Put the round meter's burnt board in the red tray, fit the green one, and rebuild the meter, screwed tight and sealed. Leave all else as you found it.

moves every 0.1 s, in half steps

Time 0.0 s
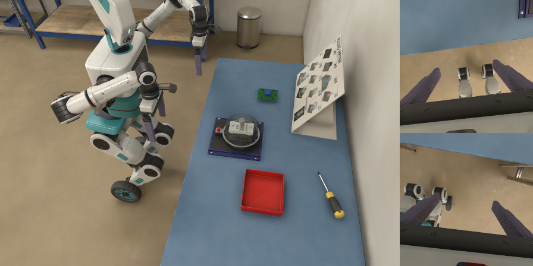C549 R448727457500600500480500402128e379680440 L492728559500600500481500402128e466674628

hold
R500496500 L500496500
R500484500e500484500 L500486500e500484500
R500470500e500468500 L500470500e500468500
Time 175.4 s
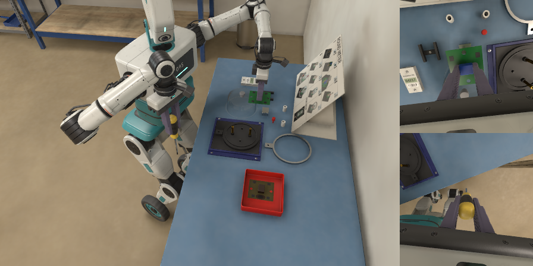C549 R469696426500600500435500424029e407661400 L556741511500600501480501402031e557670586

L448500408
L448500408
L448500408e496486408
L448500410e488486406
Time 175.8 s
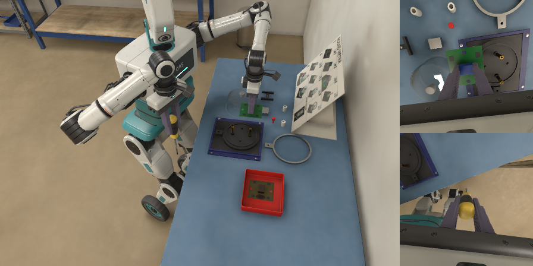C549 R469696426500600500435500424029e407661400 L545741491500600501480501402031e558667564

L450500412e482490408
L454502418
L468510442
L482516468
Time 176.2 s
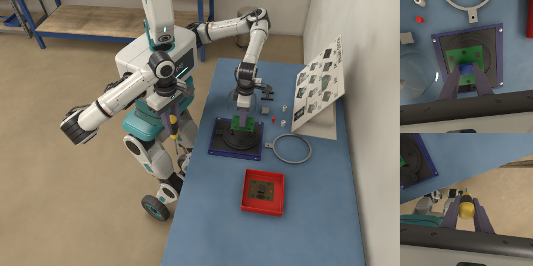C549 R469696426500600500435500424029e407661400 L535742474500600501480501402031e554667546

L494512488
L500504498
hold
L500500500
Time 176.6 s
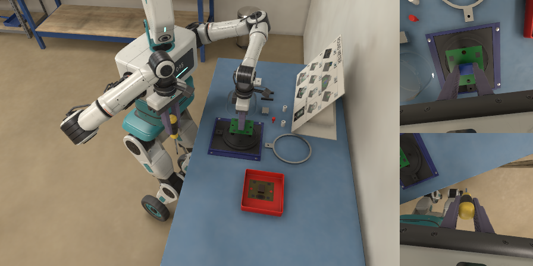C549 R469696426500600500435500424029e407661400 L534743472500600500480500402031e554667545

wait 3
L500502500
L500504500
L500508500
L500510500
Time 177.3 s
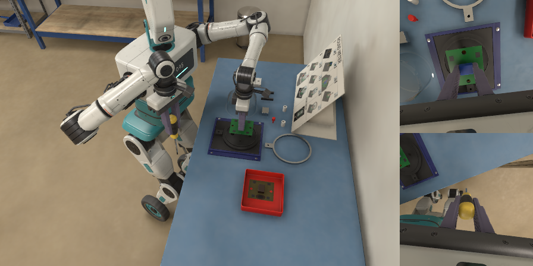C549 R469696426500600500435500424029e407661400 L534744472500600500480500402031e554668544

L500512500
L500512500
L500510500
L500510500
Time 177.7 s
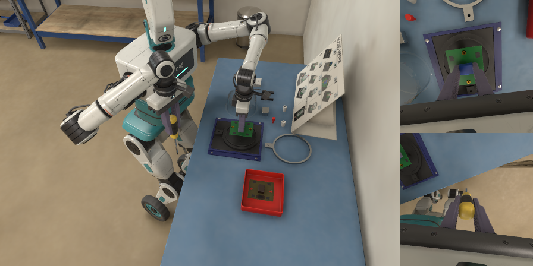C549 R469696426500600500435500424029e407661400 L534747472500600500480500402031e554669544

L500510500
L500510500
L500510500
L500510500
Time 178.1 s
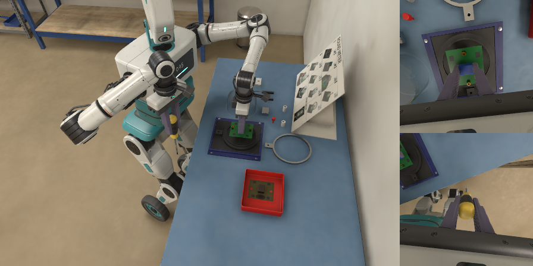C549 R469696426500600500435500424029e407661400 L534749472500600500480500402031e555670544

L500510500
L500510500
L498512500
L500512502
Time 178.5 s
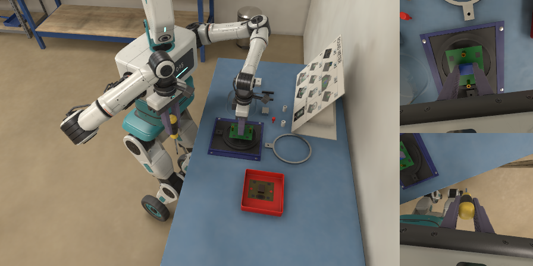C549 R469696426500600500435500424029e407661400 L534752472500600500480500402031e555672543

L500510502
L500508500
L500510498
L500508498
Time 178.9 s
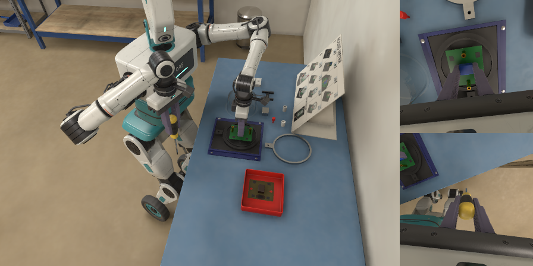C549 R469696426500600500435500424029e407661400 L534754472500600500480500402031e555673543

L500504500
hold
hold
L500500500500500500524
hold
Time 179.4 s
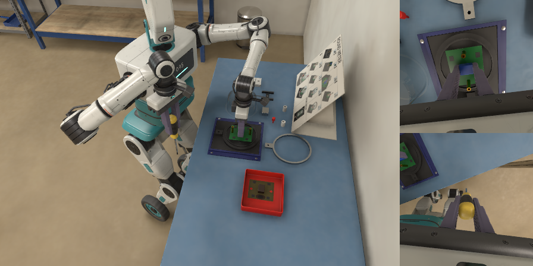C549 R469696426500600500435500424029e407661400 L534754472500600500480500402032e555673543

hold
hold
hold
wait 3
L500476500
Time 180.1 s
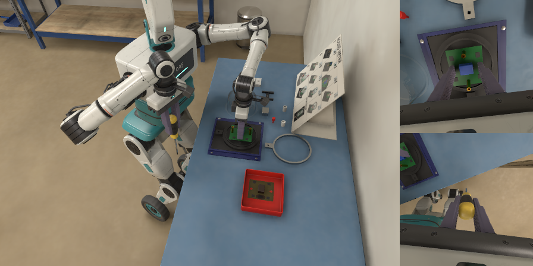C549 R469696426500600500435500424029e407661400 L534754472500600500480500402055e555673543

L502454504500500500506
L512446514
L524450530e504474538
L542468552e510480558
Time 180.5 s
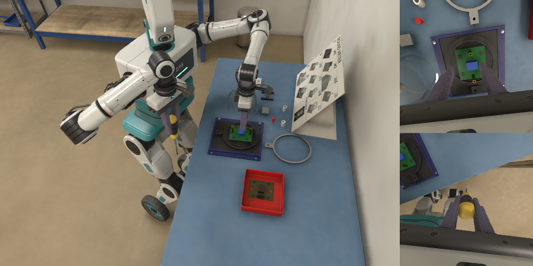C549 R469696426500600500435500424029e407661400 L538743477500600500480500402061e555668548

L556490570
L560512576
L560528574
L558536572
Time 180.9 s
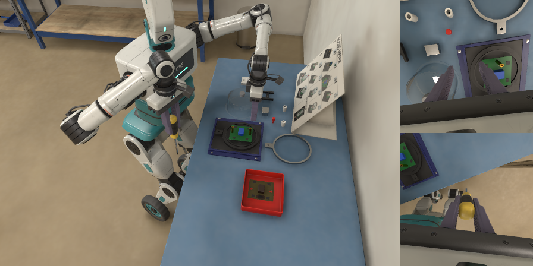C549 R469696426500600500435500424029e407661400 L551746493500600499480499402061e559670566

L558538572
L558538570e502524568
L554538568e498520560
L542532554e496516548
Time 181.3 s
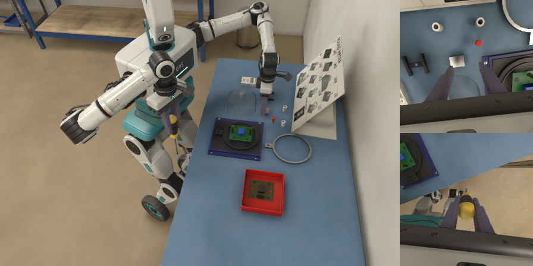C549 R469696426500600500435500424029e407661400 L563755508500600500480500402061e560676581

L530526538
L516514518
hold
L500500500
hold
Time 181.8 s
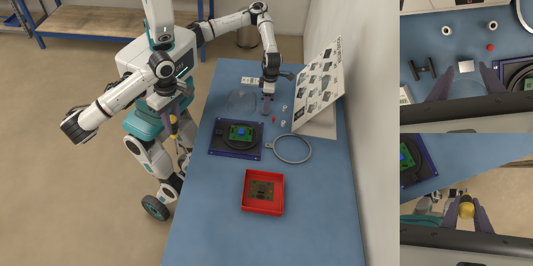C549 R469696426500600500435500424029e407661400 L566757512500600500480500402061e559678586

hold
L500514500
L498526498
L498528500
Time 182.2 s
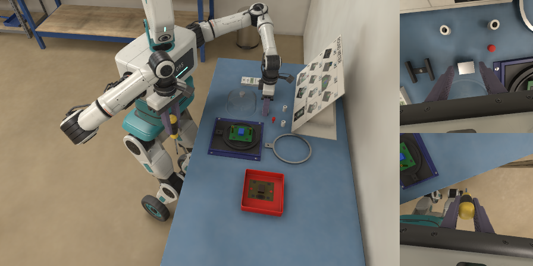C549 R469696426500600500435500424029e407661400 L566761512500600500480500402061e560679585

L500524500
L500516500
hold
hold
L500498500500500500460
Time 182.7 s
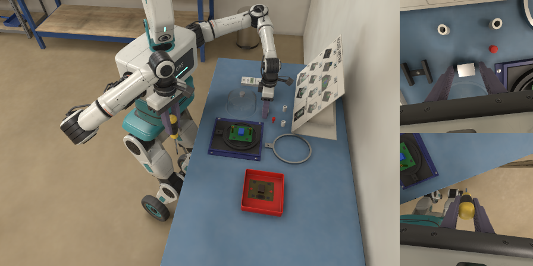C549 R469696426500600500435500424029e407661400 L566764512500600500480500402061e560680585

L500500500500500500460
L500500500500500500460
L500500500500500500460
L500500500500500500462
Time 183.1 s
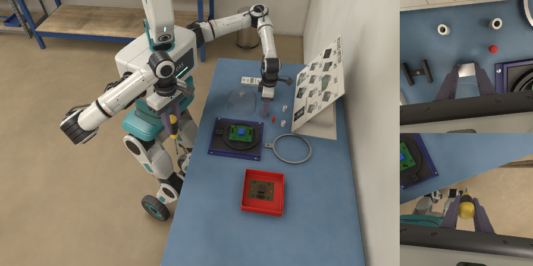C549 R469696426500600500435500424029e407661400 L566764512500600500480500402037e560680585

hold
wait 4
L498476498
L494454492
L478450472
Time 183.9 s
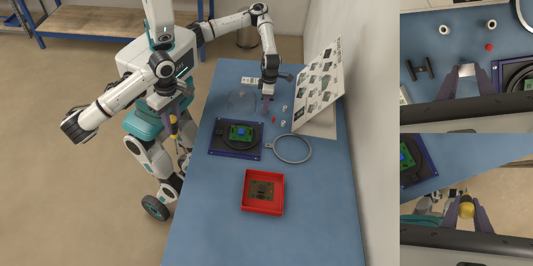C549 R469696426500600500435500424029e407661400 L565757510500600500480500402037e560679585

L460458450e502472452
L448462436e500466436
L442464430
L442464428
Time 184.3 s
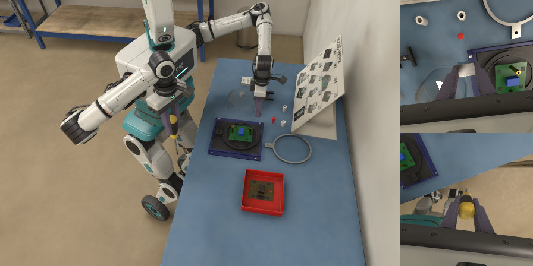C549 R469696426500600500435500424029e407661400 L553749496500600501480501402037e560672572

L442466426
L440466426
L440472428
L446494432498498500500
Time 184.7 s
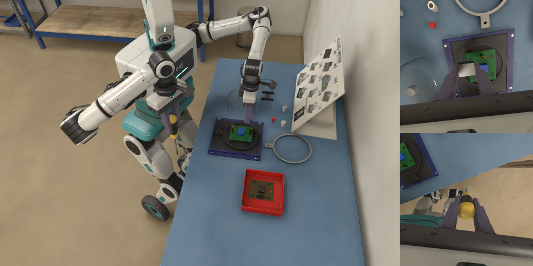C549 R469696426500600500435500424029e407661400 L540742480500600501480501402037e557668555

L452518438e482500432
L468530458
L482530480
L494520494
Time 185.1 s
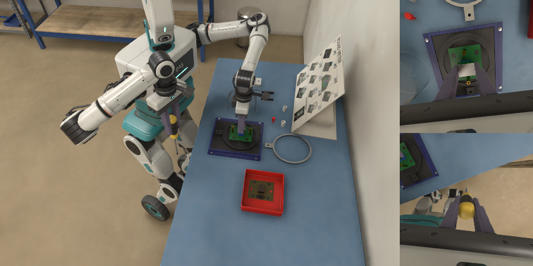C549 R469696426500600500435500424029e407661400 L534748472500600500481500402037e554669544

hold
L500500500
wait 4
L500502500
L500506500
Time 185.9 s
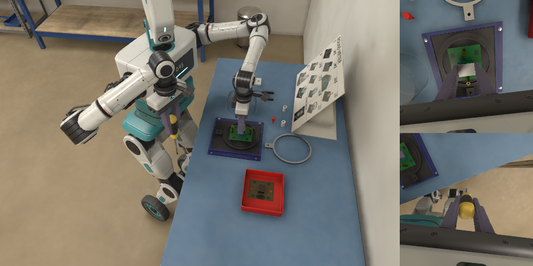C549 R469696426500600500435500424029e407661400 L534749472500600500481500402037e554670544

L500510500
L500510500
L500510500
L500510500
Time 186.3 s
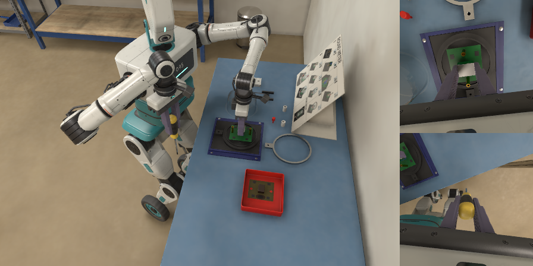C549 R469696426500600500435500424029e407661400 L534751472500600500481500402037e555671544

L500510500
L500510500
L500510500
L500508500
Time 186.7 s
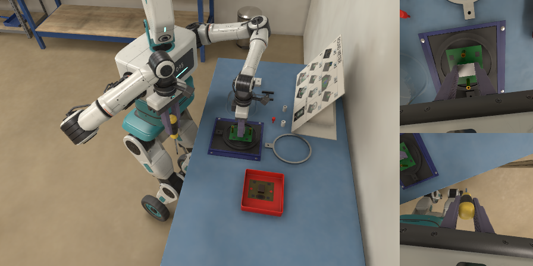C549 R469696426500600500435500424029e407661400 L534754472500600500481500402037e555672543

L500508500
hold
hold
L500502500500500500524
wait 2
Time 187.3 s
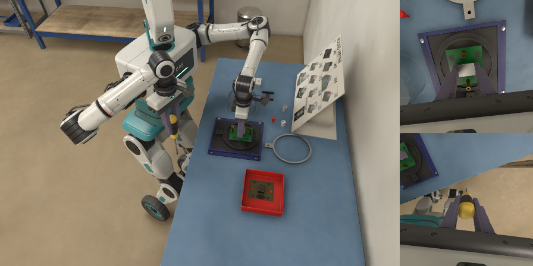C549 R469696426500600500435500424029e407661400 L534754472500600500481500402037e555672543

hold
hold
hold
hold
hold
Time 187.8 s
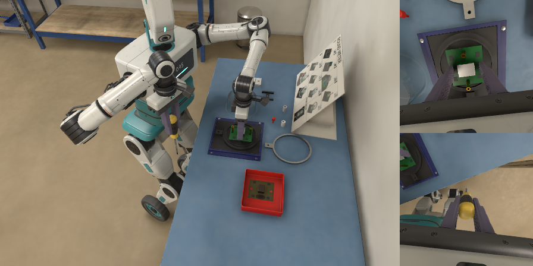C549 R469696426500600500435500424029e407661400 L534754472500600500481500402061e555673543

L500474500
L502450502500500500480
L516442506
L534450512
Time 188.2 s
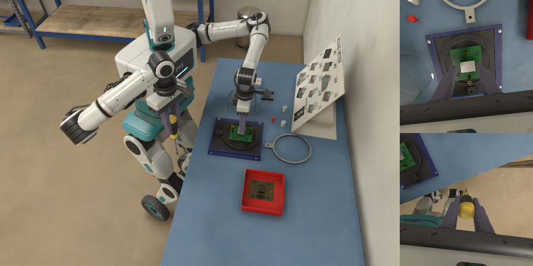C549 R469696426500600500435500424029e407661400 L536744473500600500481500402041e555669545

L564468522
L586492532e514504542
L596510536e514510542
L596522536
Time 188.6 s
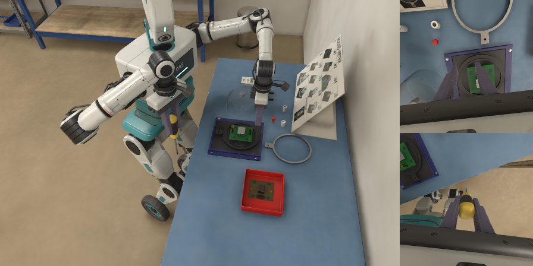C549 R469696426500600500435500424029e407661400 L555743480500600500481500402041e557669554

L592528536
L592532536
L592534534
L586536530
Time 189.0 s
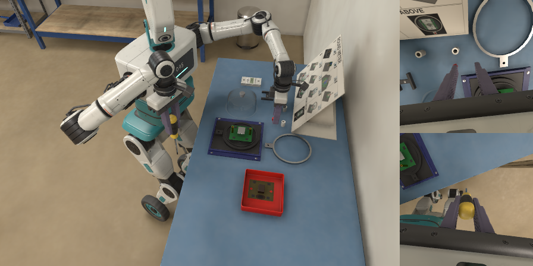C549 R469696426500600500435500424029e407661400 L575751487499600500481500402041e560676560

L568536524
L546530518500502498500
L522518508
L506506502
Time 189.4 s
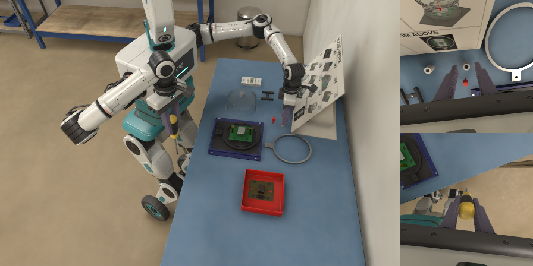C549 R469696426500600500435500424029e407661400 L584756491500600500480500402041e561680562

hold
hold
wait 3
L500498498
hold
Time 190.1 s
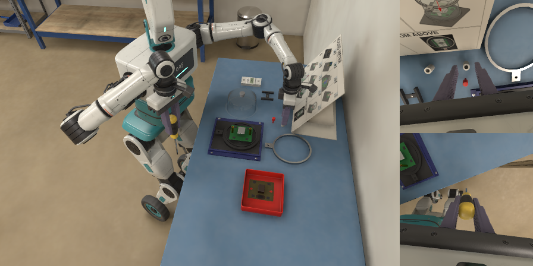C549 R469696426500600500435500424029e407661400 L584756490500600500480500402041e561680562

hold
hold
L498514500
L498528500
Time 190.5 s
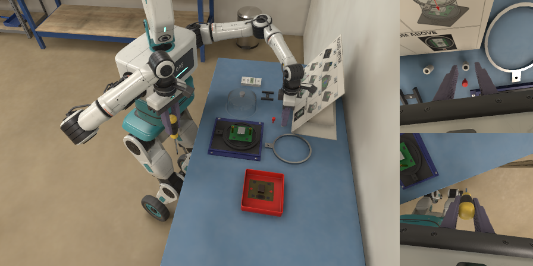C549 R469696426500600500435500424029e407661400 L583758490500600500480500402041e561680562

L498532500
L500528500
L500516500
L500504500
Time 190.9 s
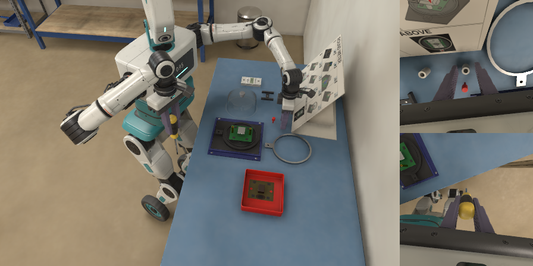C549 R469696426500600500435500424029e407661400 L583762490500600500480500402041e561683561

hold
L500500500500500500460
hold
hold
hold
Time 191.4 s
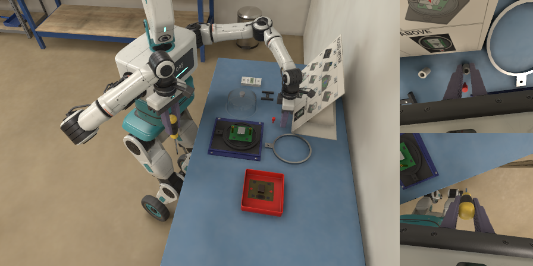C549 R469696426500600500435500424029e407661400 L583762490500600500480500402017e561683561

hold
hold
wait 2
L498474500e498482498
L492450496e496470498
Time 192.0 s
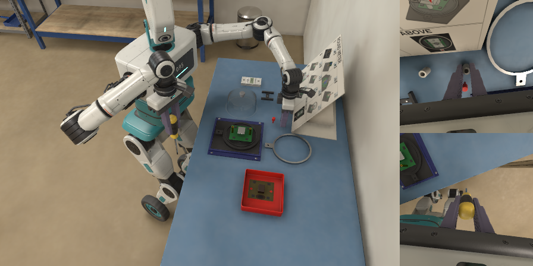C549 R469696426500600500435500424029e407661400 L583760490500600500480500402017e561681561

L466444484
L440450470
L422454460
L414460458
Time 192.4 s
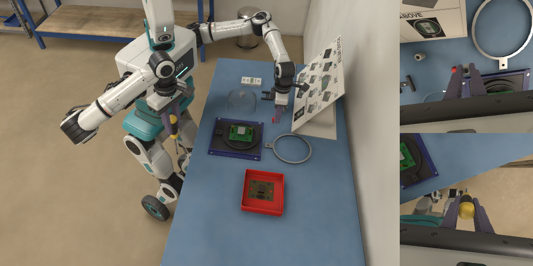C549 R469696426500600500435500424029e407661400 L572749484501600500480500402017e560675559

L412464456
L412466456e482470456
L412470456
L418478460
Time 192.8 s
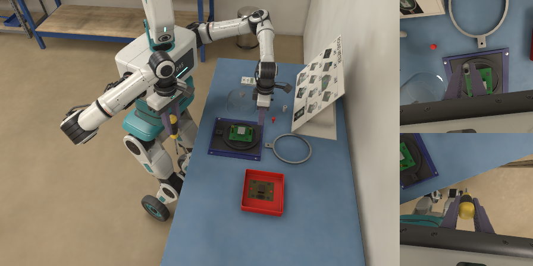C549 R469696426500600500435500424029e407661400 L552741475501600500480500402017e556669549

L442498472500500502500
L468514482
L486514492
hold
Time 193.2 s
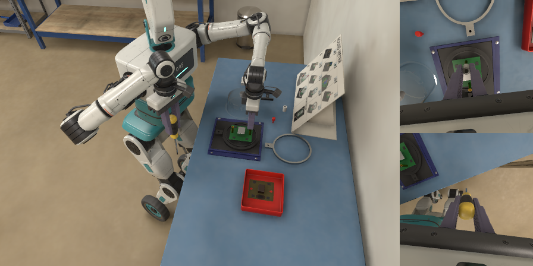C549 R469696426500600500435500424029e407661400 L543742470500600500480500402017e554669544

hold
hold
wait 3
L500502500
L500506500
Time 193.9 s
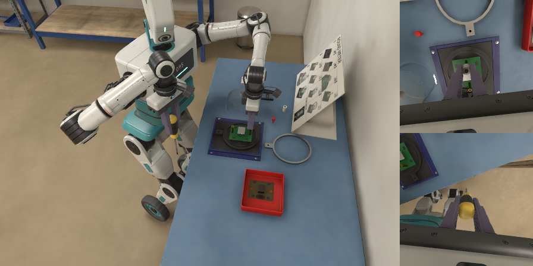C549 R469696426500600500435500424029e407661400 L543742470500600500480500402017e554669544

L500510500
L500510500
L500510500
L500510500
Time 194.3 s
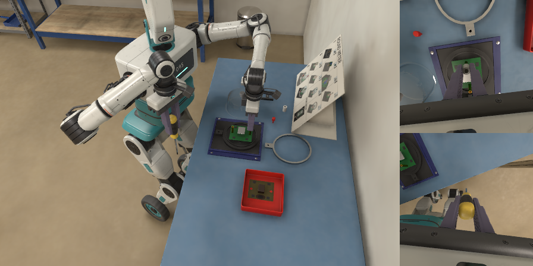C549 R469696426500600500435500424029e407661400 L543745470500600500480500402017e555670544

L500510500
L500510500
L500510502
L500510502
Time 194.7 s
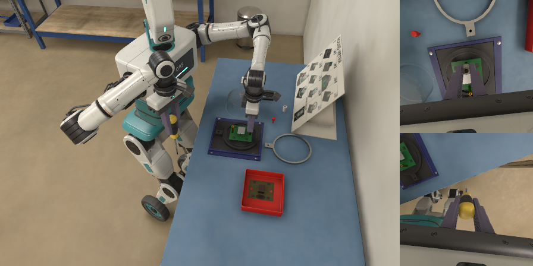C549 R469696426500600500435500424029e407661400 L543747470500600500480500402017e555671544

L500510500
L500510500
L500500500
hold
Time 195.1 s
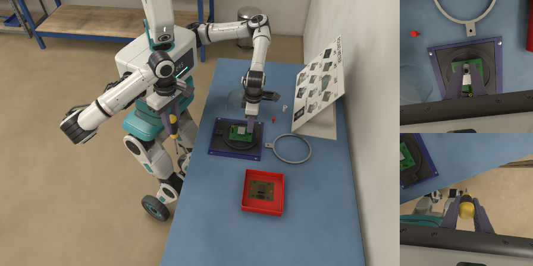C549 R469696426500600500435500424029e407661400 L543748471500600500480500402017e555671544

hold
hold
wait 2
L500502498
L500504498
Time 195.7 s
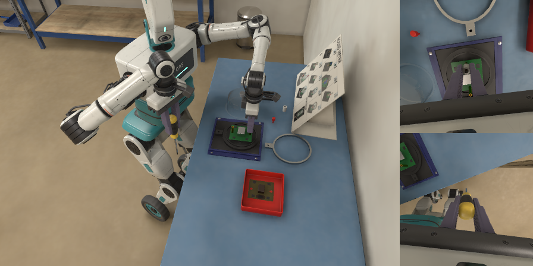C549 R469696426500600500435500424029e407661400 L543748470500600500480500402017e555671544

L500508500
L500510500
L500510500
L500510500
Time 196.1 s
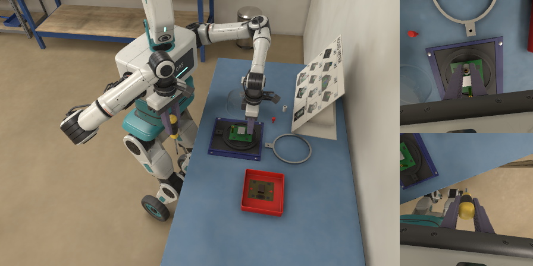C549 R469696426500600500435500424029e407661400 L543750470500600500480500402017e555672544

L500512500
L500512500
L500510500
L500510500
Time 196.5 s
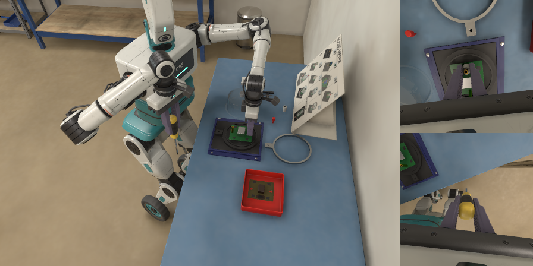C549 R469696426500600500435500424029e407661400 L543752470500600500480500402017e555673544

L500508500
L500504500
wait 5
L500502502
hold
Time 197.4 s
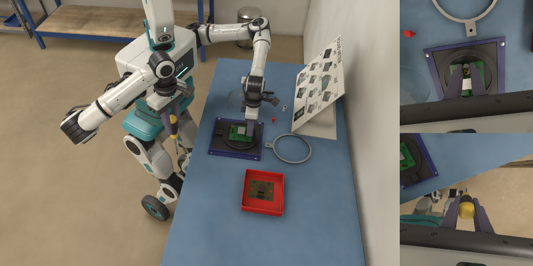C549 R469696426500600500435500424029e407661400 L543753470500600500480500402017e556674544

hold
L500502500500500500524
hold
hold
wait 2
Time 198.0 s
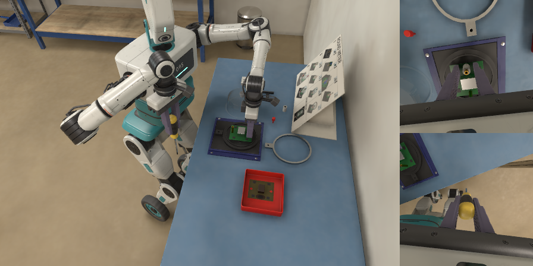C549 R469696426500600500435500424029e407661400 L543753471500600500480500402041e556674544

hold
hold
hold
L500476500
L502452502
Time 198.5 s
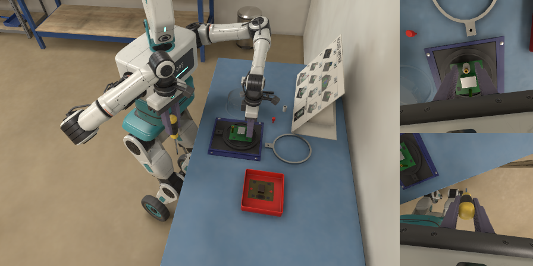C549 R469696426500600500435500424029e407661400 L543750470500600500480500402041e556673544

L514444512
L528454528
L548478546
L564502562
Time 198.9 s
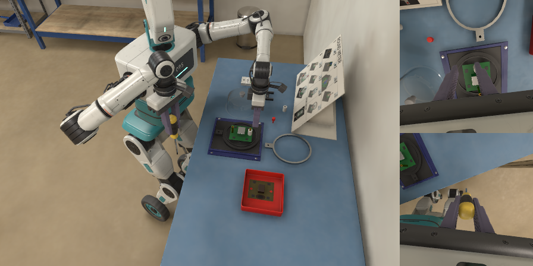C549 R469696426500600500435500424029e407661400 L551742478500600499480500402041e557670551

L572518570e516510568
L572522570
L570522568
L570524568
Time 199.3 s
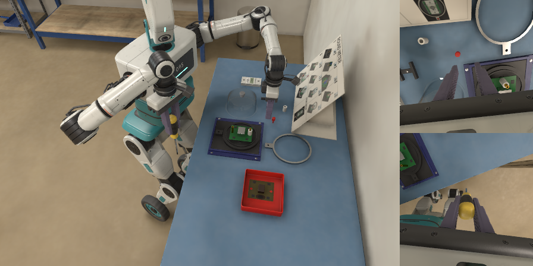C549 R469696426500600500435500424029e407661400 L567747493500600499480499402041e560673567

L572524568
L572524568
L570524568e498512548
L566524564
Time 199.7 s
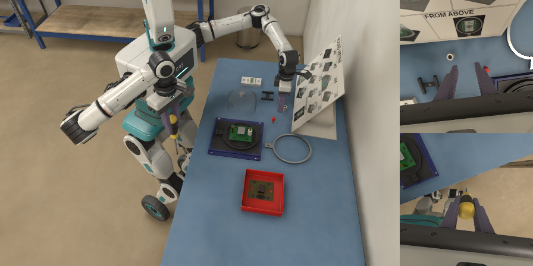C549 R469696426500600500435500424029e407661400 L583753508500600500480500402041e560678579

L554522550
L536522536
L518512518
L506502504
